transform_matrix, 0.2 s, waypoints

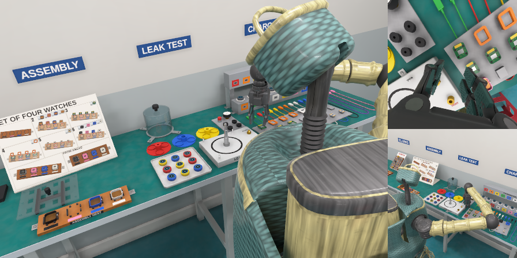R 660 -108 861, 6 1 -100, -53 -85 -4, 47. Base. Camera -402 282 1459, 87 -8 -49, -15 -98 -11
matrix: 0.844 -0.533 0.060 0.660 -0.534 -0.845 0.011 -0.108 0.045 -0.041 -0.998 0.861; gripper: 0.047
base: 0.000 0.000 0.000

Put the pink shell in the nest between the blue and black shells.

matrix: 0.853 -0.518 0.060 0.659 -0.520 -0.854 0.012 -0.109 0.045 -0.041 -0.998 0.861
